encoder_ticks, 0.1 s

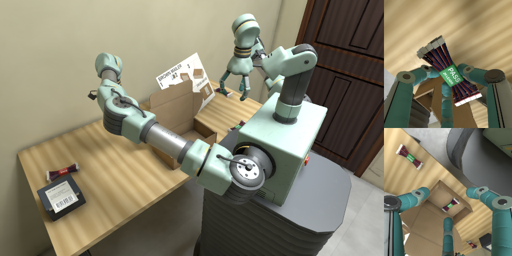R joints 111 31 -51 130 -99 145 147, 255 -151 327, 0 0 -100, 0 100 0, 69, tips 0 -43 146, 37 21 147, -37 21 147. L joints 106 16 -98 54 -115 117 -15, 630 145 202, 1 0 -100, 97 -23 1, 29, tips 0 27 147, 17 -13 145, -16 -12 144. Torso joints 286. Base. Camera -79 595 773, 47 -63 -62, -80 -60 1
3308,2404,1465,3527,919,3697,3722,69,0,-43,146,37,21,147,-37,21,147,3253,2235,932,2668,735,3382,1878,29,0,27,147,17,-13,145,-16,-12,144,286,0,0,2048

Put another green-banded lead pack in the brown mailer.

3308,2405,1465,3527,919,3697,3722,70,0,-43,146,38,22,147,-38,22,147,3337,2266,949,2756,731,3476,2004,14,0,18,144,12,-8,142,-12,-7,142,286,0,0,2048
